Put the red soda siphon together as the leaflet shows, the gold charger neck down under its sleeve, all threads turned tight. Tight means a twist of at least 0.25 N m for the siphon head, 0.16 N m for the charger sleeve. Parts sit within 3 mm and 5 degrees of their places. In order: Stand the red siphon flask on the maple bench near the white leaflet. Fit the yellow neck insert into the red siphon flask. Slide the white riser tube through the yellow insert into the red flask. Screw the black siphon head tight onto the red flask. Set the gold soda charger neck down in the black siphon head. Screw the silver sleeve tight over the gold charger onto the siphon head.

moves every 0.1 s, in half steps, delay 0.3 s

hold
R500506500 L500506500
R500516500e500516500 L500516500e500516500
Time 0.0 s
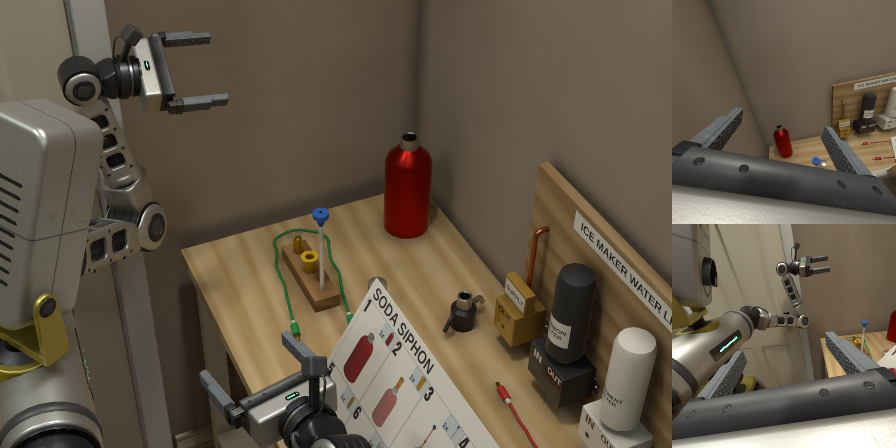C540 R467766496445507583583500555110e470822420 L450742631593512535527540413110e412806611

R500526500e503528500 L500526500e500526503
R500524500e503526500 L500524500e500524503
R500512500e501512502 L500512500
hold
R500500500
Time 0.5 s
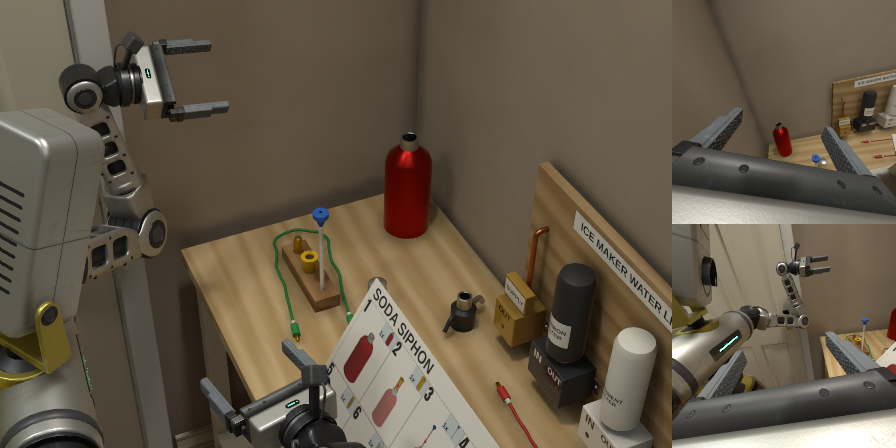C540 R467770496445507583583500555110e470825420 L451746631593512535527540413110e412810611

hold
hold
L517514502498500501500
L536530508495500504500
L558548514488498507500
L574564514480498510500
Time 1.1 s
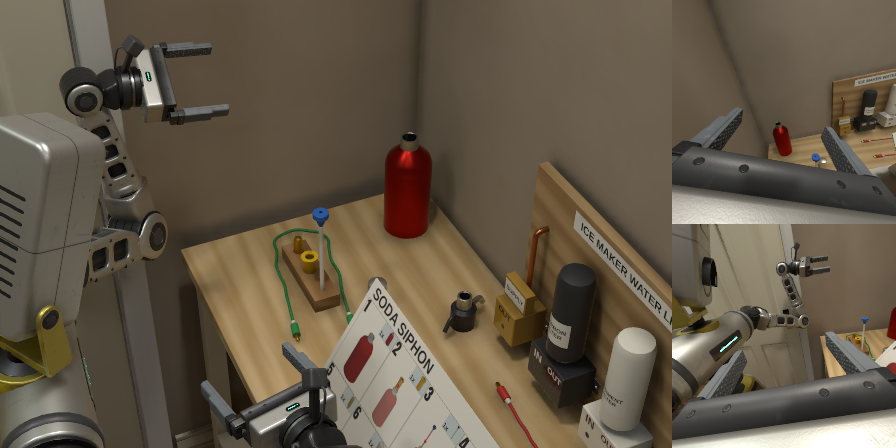C540 R467771496445507583583500555110e470827420 L451747631593512535527540413110e412811611

L585574516475500517500
L586576517474500522500
L586578517476498528500
L585580516479498531500
L583580517482500536500
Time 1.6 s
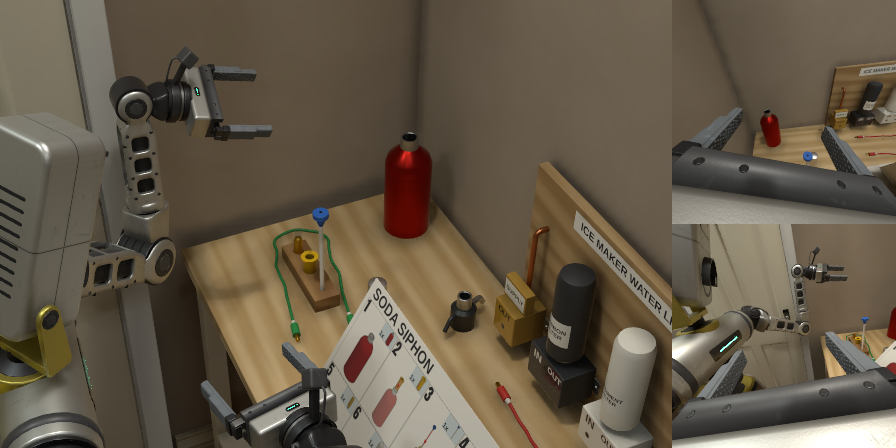C540 R467771496445507583583500555110e470827420 L470763635591528532524528407110e416819605

L583580517484500542500
L581578517487498545500
L575576516491496547500
L568568516495496546500
L559558515497496545500
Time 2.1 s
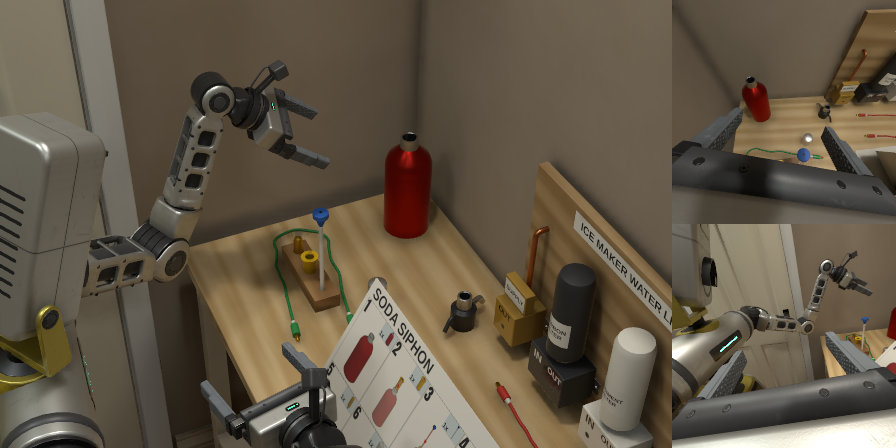C540 R467771496445507583583500555110e470827420 L493785640575562524517517403110e422814603

L541542511498496534500
L525526506499496521500
L511510504500498510500
L504500502
hold
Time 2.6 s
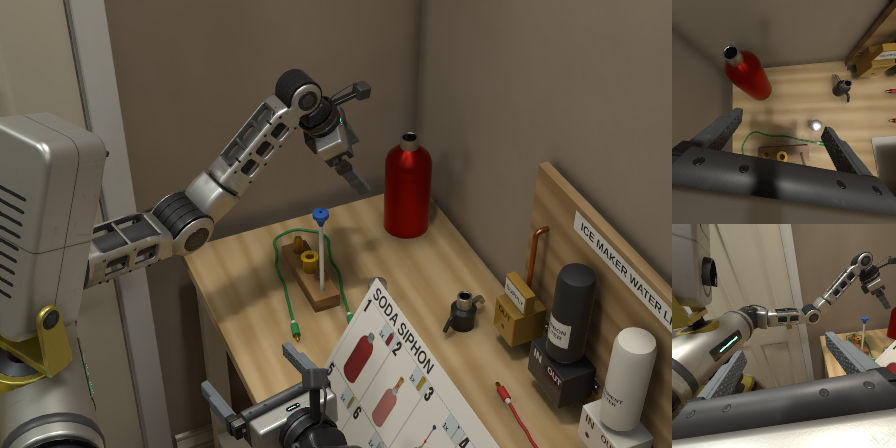C540 R468771496445507583583500555110e470827420 L508802644545587522514518403110e434797601

hold
B501500501
B510500509
B525500523
R505502504 L502504506 B539501536
B545502541
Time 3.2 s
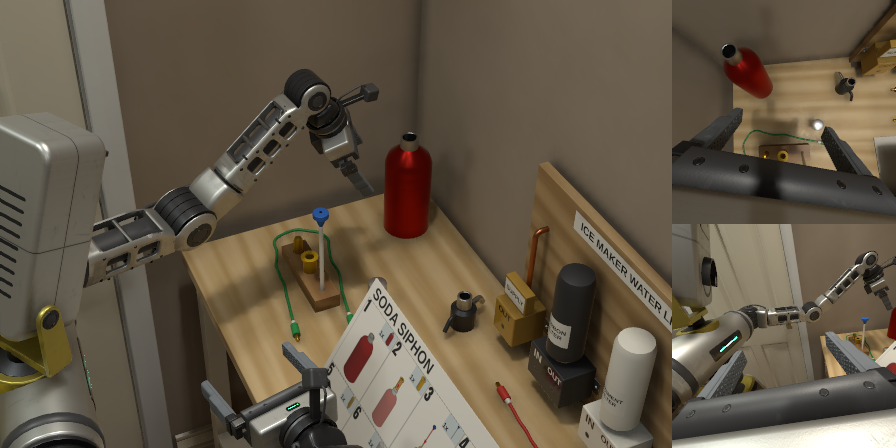C540 R468771496445507583583500556110e470827420 L509802645542588523514518403110e435794600

L499502503 B542502539
B531501529
B514500513
L500496496
hold
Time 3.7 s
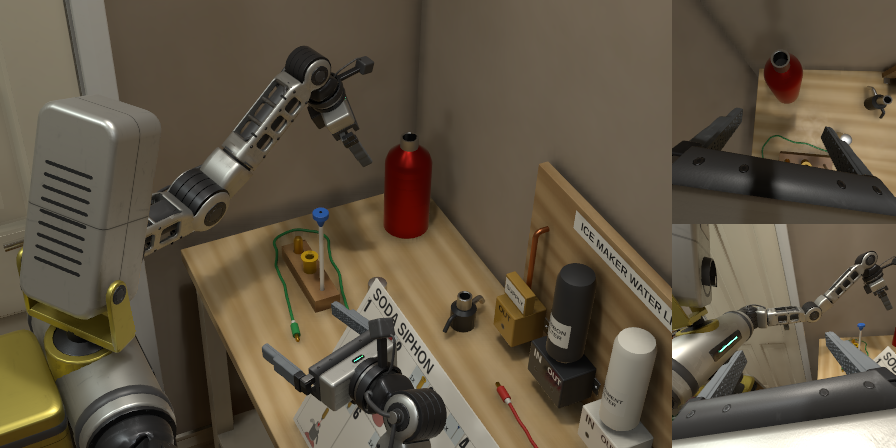C540 R486771515434507575575500566110e496827438 L507803668539588528527518406110e439794612

hold
hold
L500502500
hold
hold
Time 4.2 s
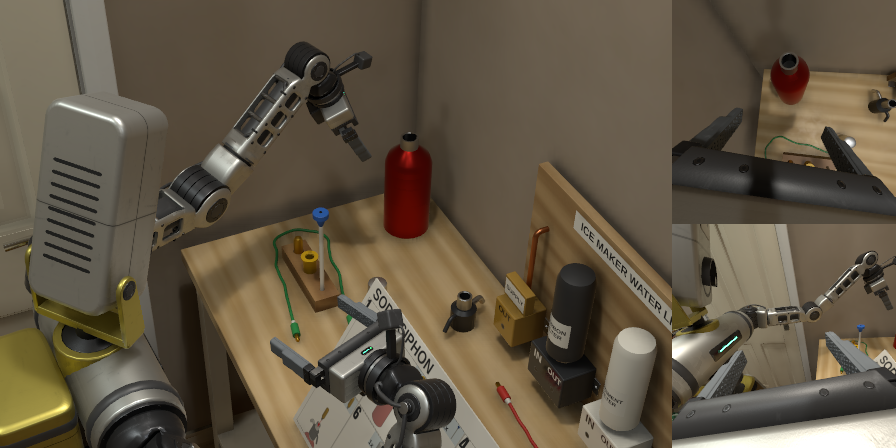C540 R487771516433507574574500567110e501827442 L507802669539588529528518406110e440794615

L505516502501498493500
L511530503501496481500
L516540505501494470500
L519542505500492459500
L522546506501492452500
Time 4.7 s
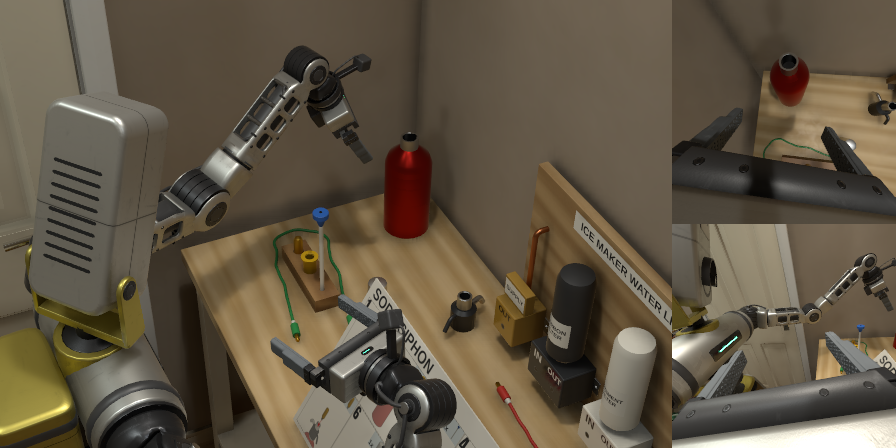C540 R487771516433507574574500567110e501827442 L508804669542586529530518406110e440796614

L522548506503490448500e478598453
L520552507508490448500e492596431
L518558508511490450500e490586428
L516560507514492456500
L513554507514494460500
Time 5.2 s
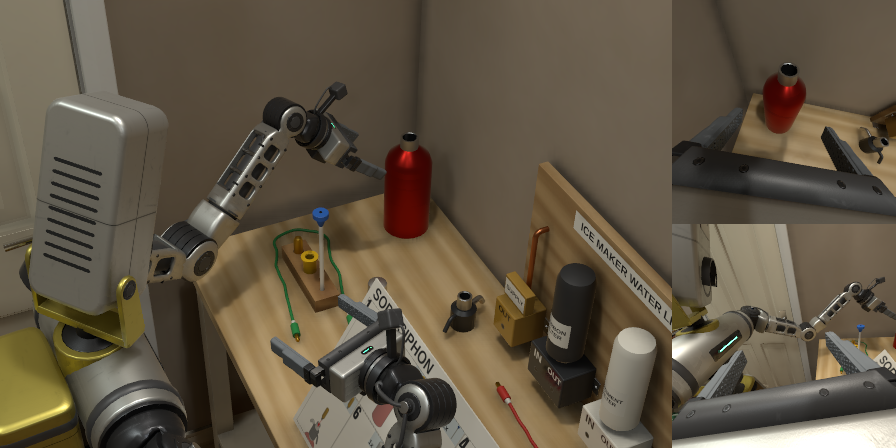C540 R487771516433507574574500567110e501827442 L513817671571561536542504409110e433819608

L512542505513496470500
L509530504510498481500
L506514503506500490500
L503504501503500496500
hold
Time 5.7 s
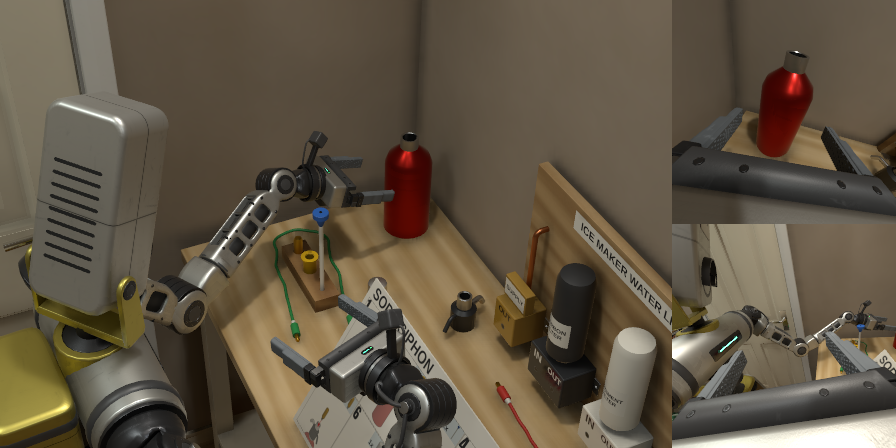C540 R487771516433507574574500567110e501827442 L517831673585527546548499412110e429837594

hold
hold
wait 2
L516504507
L530508518
L540512523
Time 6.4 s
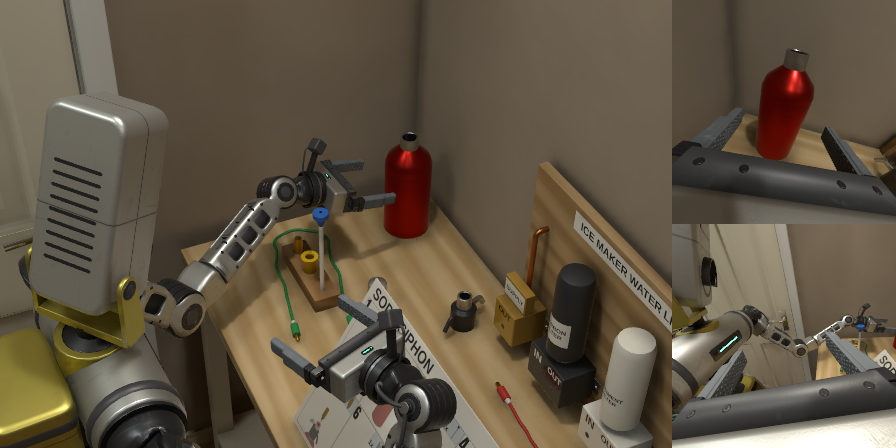C540 R487771516433507574574500567110e501827442 L517832673585524546548500412110e428838593

L543512524
L543512524
L542512522
L534510516
L523506512
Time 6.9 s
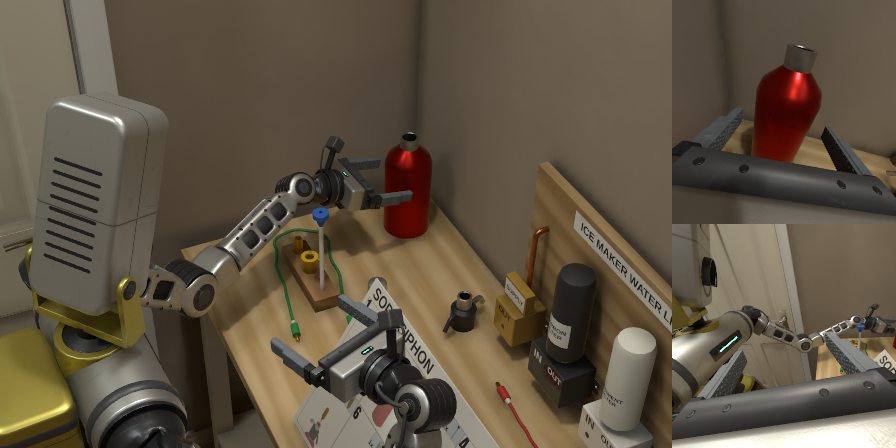C540 R487771516433507574574500567110e501827442 L527834679586524546547500412110e433831597

L517506511
L514504508
L507504505
L501502502501498502500
L500500500
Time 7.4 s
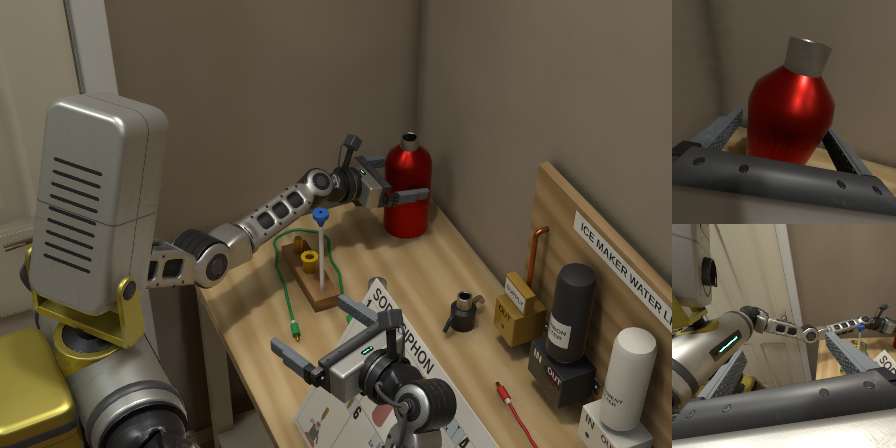C540 R487771516433507574574500567110e501827442 L534837683586524546547500412110e439819603

hold
hold
L500500500500502500460
L500500500500502500460
L500500500500500500460
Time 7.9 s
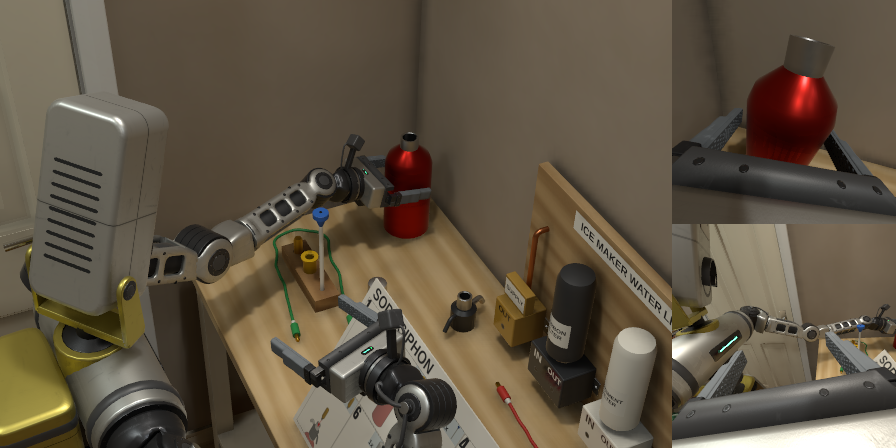C540 R487771516433507574574500567110e501827442 L535837683585524547548500412110e440817604

L498500501500498500490
L500500500498500501490
L500500500500500500490
hold
hold
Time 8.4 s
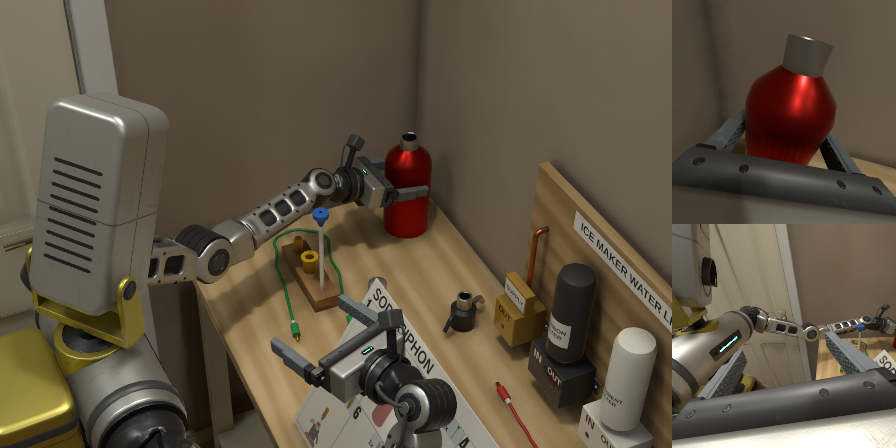C540 R487771516433507574574500567110e501827442 L535837683585524547548501412091e440817604

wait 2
L500478500
L499452498
L498414488499506498500
L492394470500512500500
L484392442500520500500e485524494
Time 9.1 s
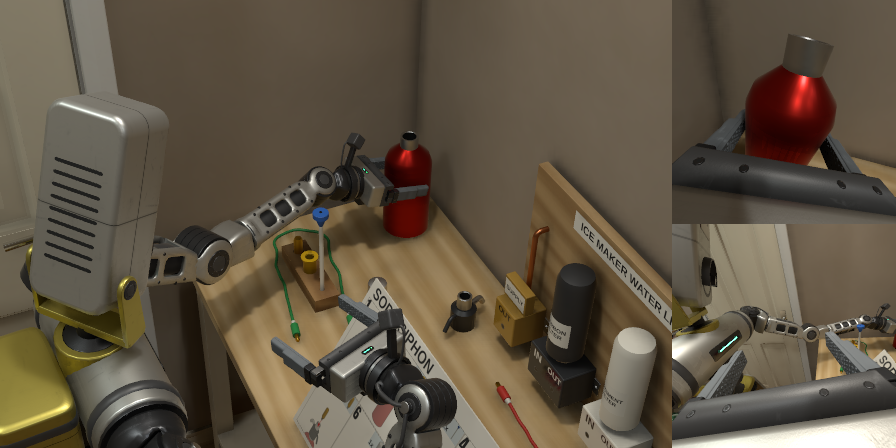C540 R487771517433507574574500567110e501827442 L535835683585525546548501412091e440817604

L478400414500530500500e477530496
L471418393501534502500
L467432383501536502500
L465454375500538500500
L462466373500538500500
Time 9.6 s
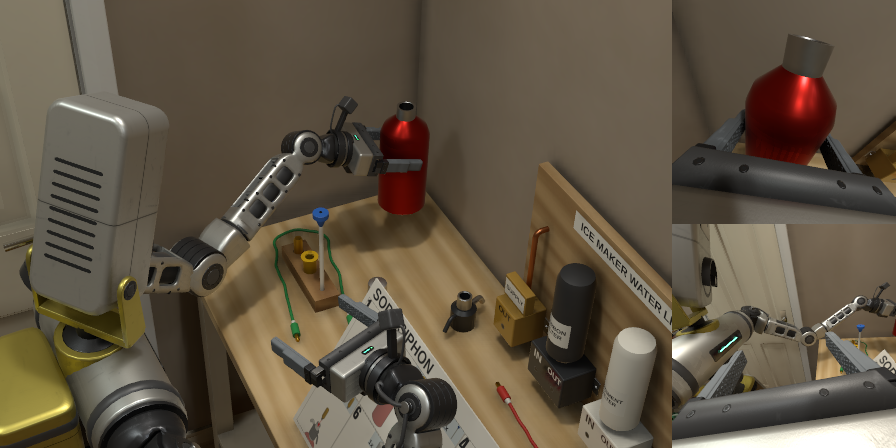C540 R487771516433507574574500567110e501827442 L531810668591527530531500405091e437822602

L459478372500538500500
L458484370499538498500e473534481
L456496371499538498500
L454506372499538498500
L453520373498538496500
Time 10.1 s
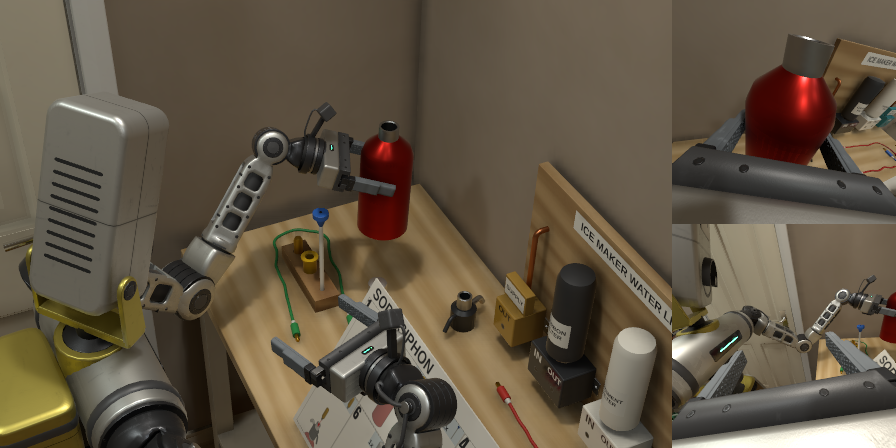C540 R487771516433507574574500567110e501827442 L521800635596529499499500400091e432832597

L452534376500538496500
L454554384500538496500
L456572396498536496500
L463588420497536495500
L472596445497534495500
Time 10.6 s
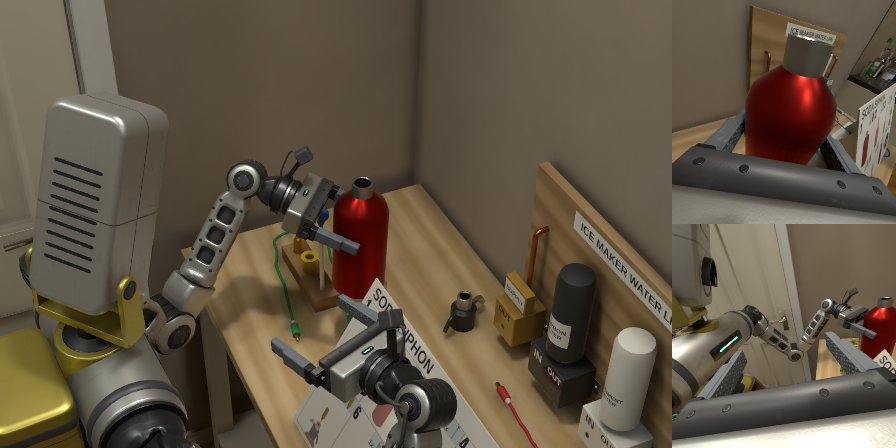C540 R487771516433507574574500567110e501827442 L509806601590528467465500406091e423843588

L484580470498526496500
L492556486499516498500
L497534495499508498500
L499522498
L500516500
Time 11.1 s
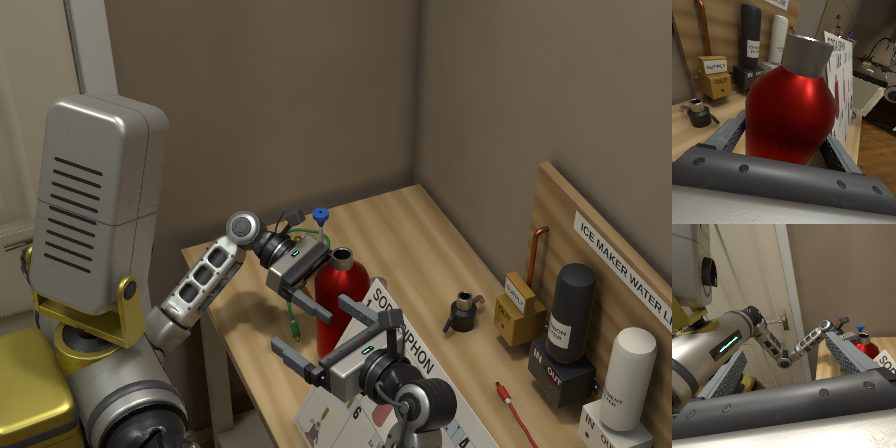C540 R487771516433507574574500567110e501827442 L502829585578524442441500420091e410851577

L498516501
L498514501
L500510500
L500506500
hold
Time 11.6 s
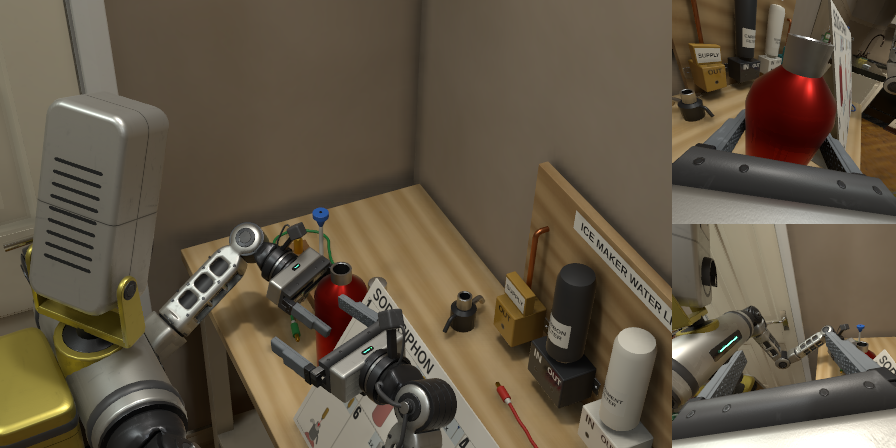C540 R487771516433507574574500567110e501827442 L501835584577524441439500421091e408852576

hold
L500500500500500500519
hold
hold
hold
L492500507
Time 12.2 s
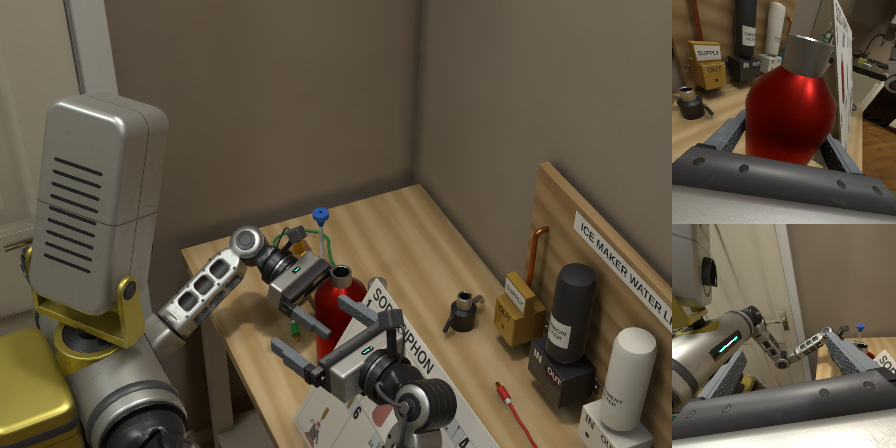C540 R487771516433507574574500567110e501827442 L502837584577524441439500421096e408852575

L476494518
L463488528
L457486533
L454488537501498502500
L453488540503496505500
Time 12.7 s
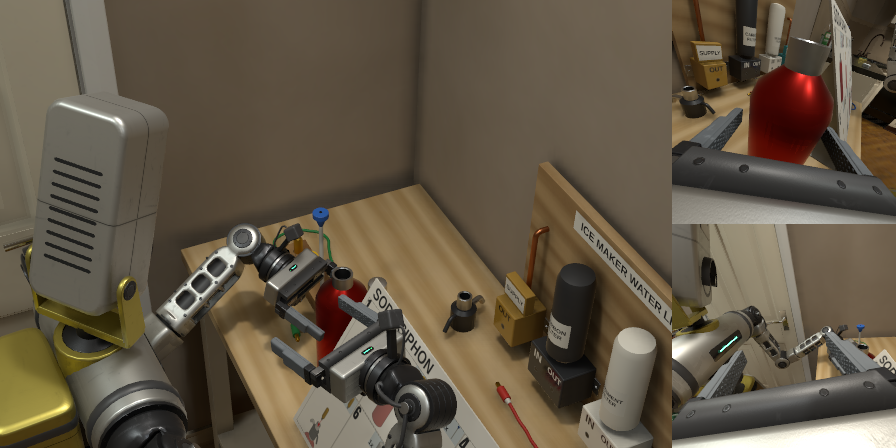C540 R487771516433507574574500567110e501827442 L499836586577524441439500421110e406852576

L453488547507488512500
L452494554511474524500e467496518
L457500563514462529460
L466506571513458532460
L481512581511458533460
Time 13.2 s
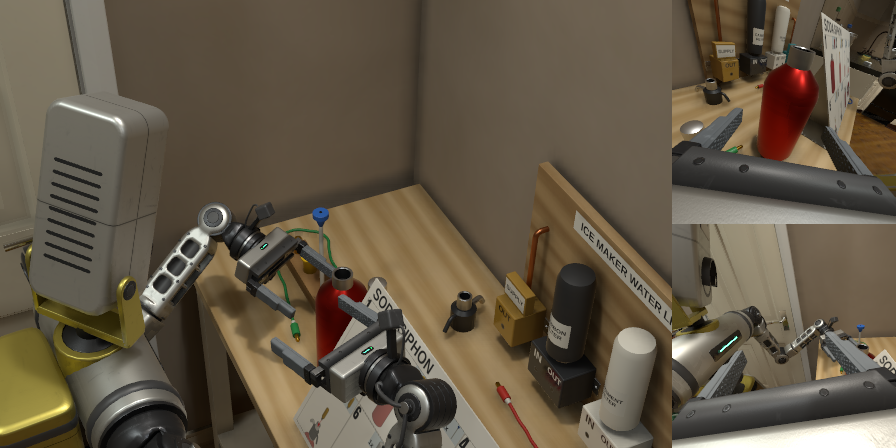C540 R487771516433507574574500567110e501827442 L486833597578529445443499418110e399852582

L496516587508458535482
L509518586507460537500
L514518584507462542500
L516518578506468544500
L514518575505474543500
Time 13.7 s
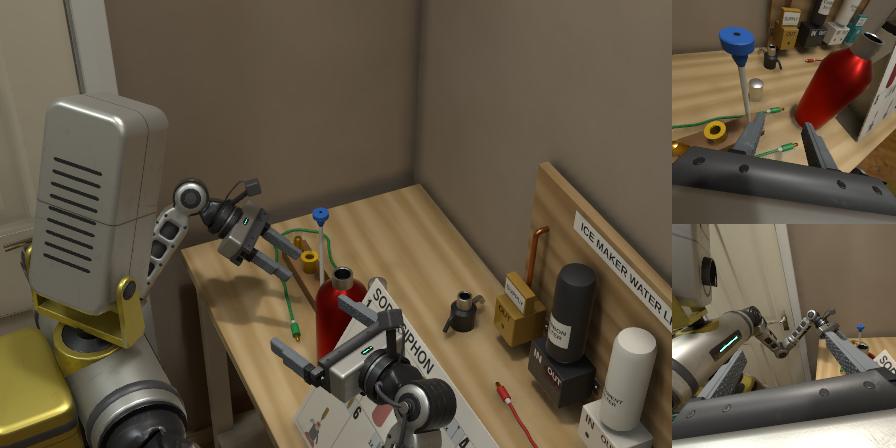C540 R487771516433507574574500567110e501827442 L479835617579558480479496402052e393848590

L511518560504480537500
L506518540504486528500
L503514521502492517500
hold
hold
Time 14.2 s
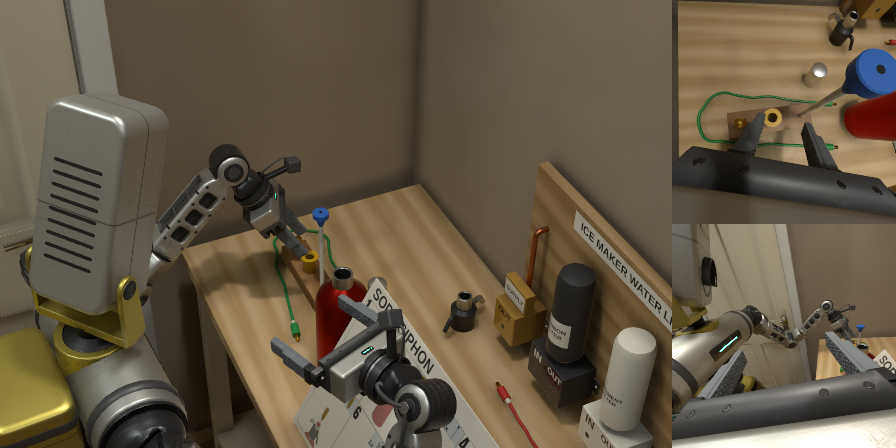C540 R487771516433507574574500567110e501827442 L482840638553585503508498400052e404837606

hold
hold
hold
hold
hold
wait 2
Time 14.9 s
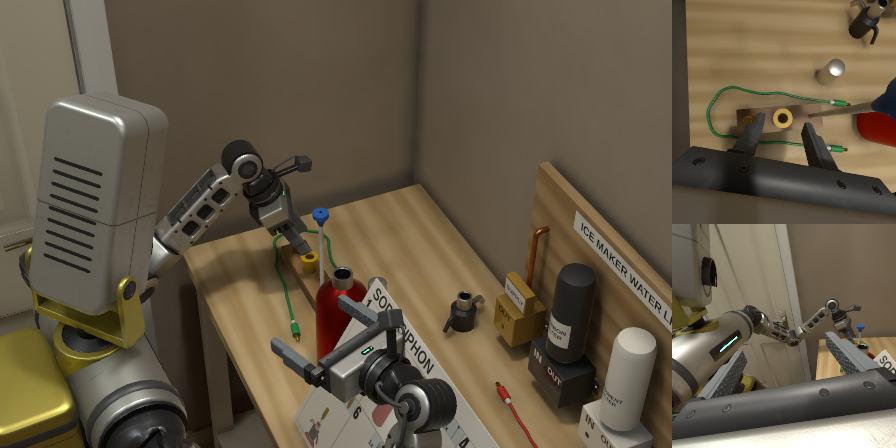C540 R487771516433507574574500567110e501827442 L482841640547588505511500401052e406835608

L504520500
L509540500
L509542500
L507532501
L504524500
L503520501
hold
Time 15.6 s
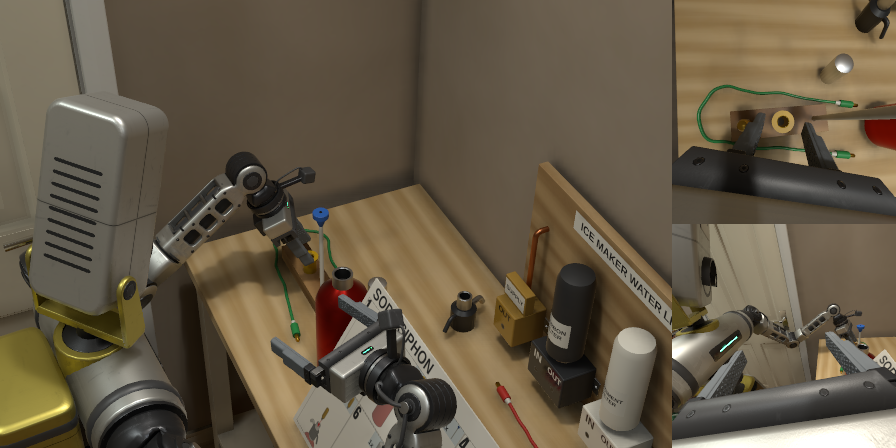C540 R487771516433507574574500567110e501827442 L484849640547588505511500401052e405837606

L500504500
hold
L500500500500502500475
hold
hold
hold
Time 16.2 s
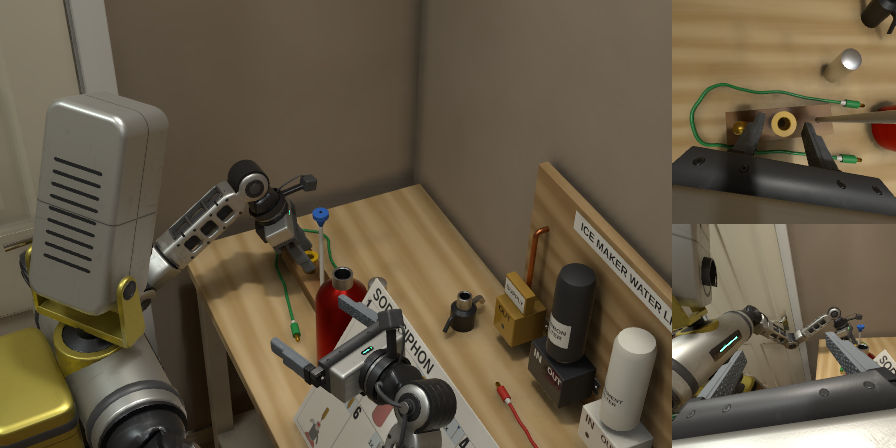C540 R487771516433507574574500567110e501827442 L484852640547588505511500401052e405838604

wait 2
L500478500
L500458500
L500446500
L501440502500502500500
L507422508505512502500
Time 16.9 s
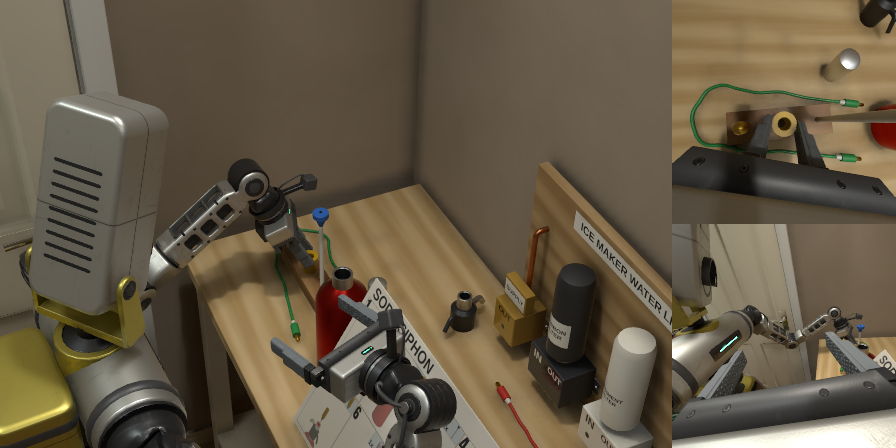C540 R487771516433507574574500567110e501827442 L484850641547588505511500401031e405838605

L512408514510526506500
L518400520512540509500
L524394523515548510500e543398556
L532390517514548508500e531380556
L533392502510546506500e525376546
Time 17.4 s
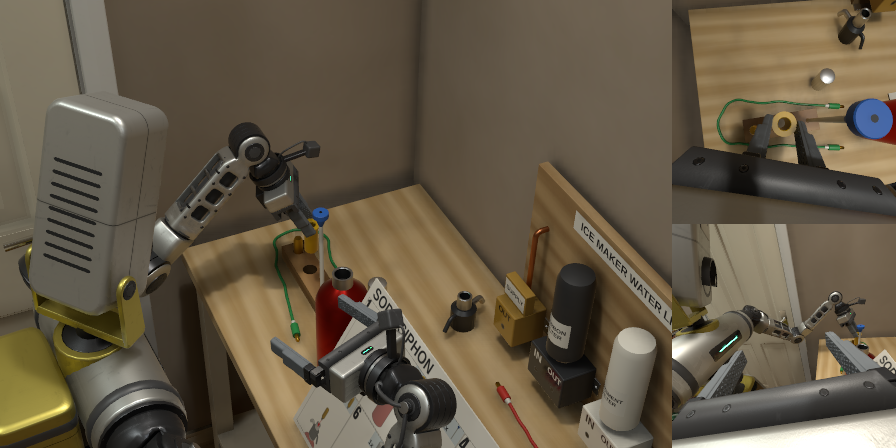C540 R487771516433507574574500567110e501827442 L486831642546589504501504400031e413828612

L531402478506540503500e522394527
L526418451504534503500e518418513
L518436421498532501500e511438508
L510452398494530501500e498452508
L502470384488528500500e493464508
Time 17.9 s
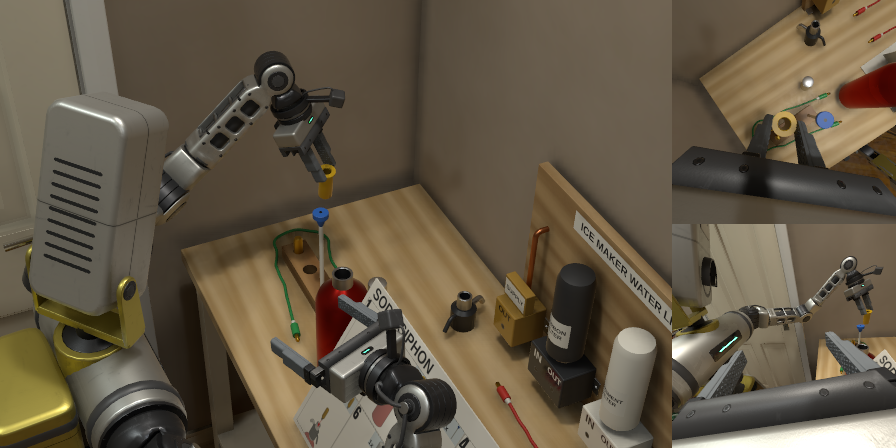C540 R487771516433507574574500567110e501827442 L494803643538592495458512410031e422798625

L499484377484526500500e486474508
L495494379483522498500e480480509
L495500388482516496500e482486508
L498504414485510497500e495494503
L499500498498500501500
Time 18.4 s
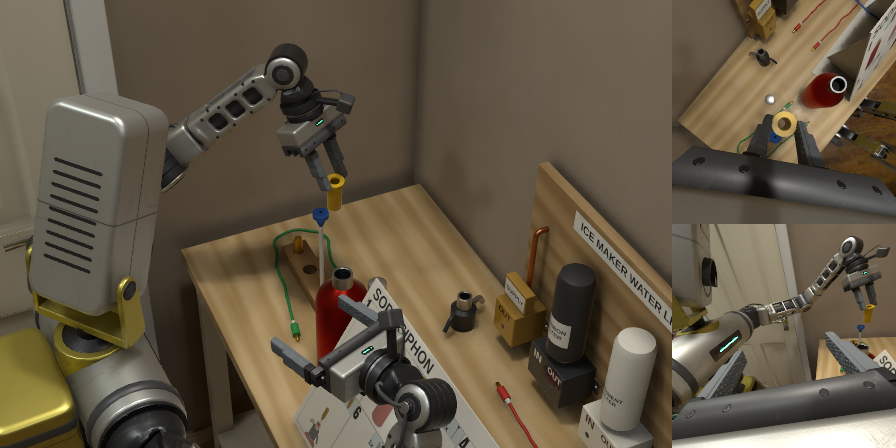C540 R487771516433507574574500567110e501827442 L497791616534592479435507425031e421785627

L500502496500502500500
L501500497
hold
hold
L519502489500502500500
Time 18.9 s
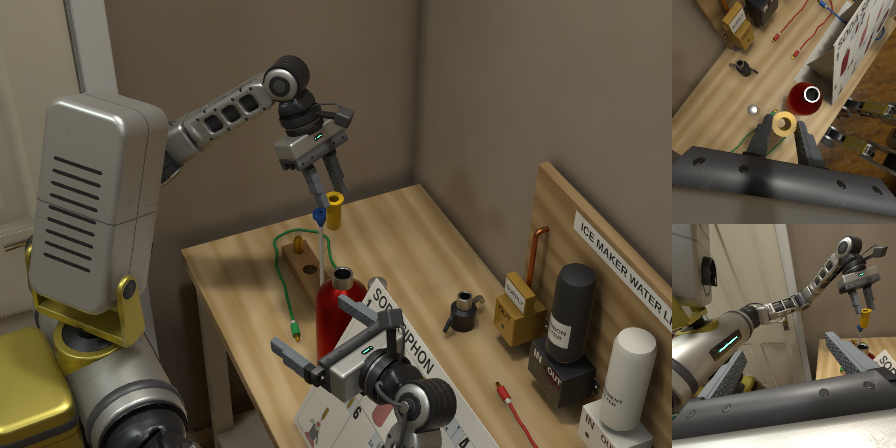C540 R487771516433507574574500567110e501827442 L496791607533591473431504428031e420784627

L536504478500508500500
L540504473498522501500
L531504474496538500500e538484481
L515504473496552500500e529476486
Re502500499 L497502474496560500500e521470488
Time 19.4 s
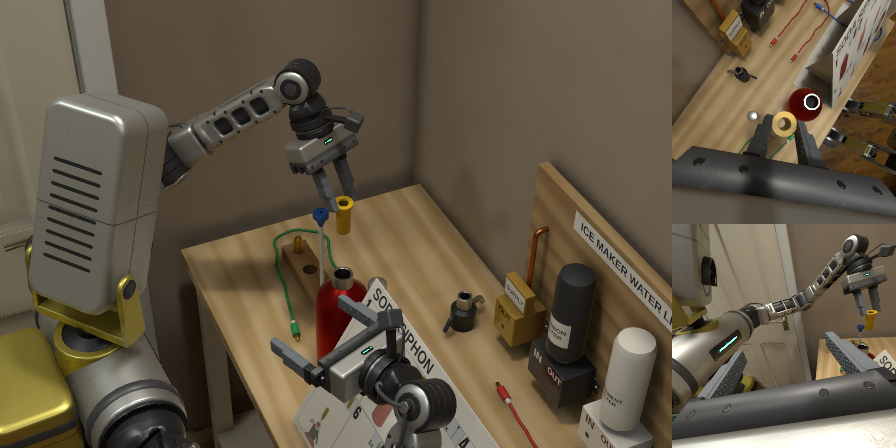C540 R487771516433507574574500567110e501827442 L501791604531591471427504432031e424784626

L486500478494560501500e513470491
L479498482494554501500e510474492
L478498489496542500500e501474497
L484500495498528501500e499480498
L492500498498514501500e497490499
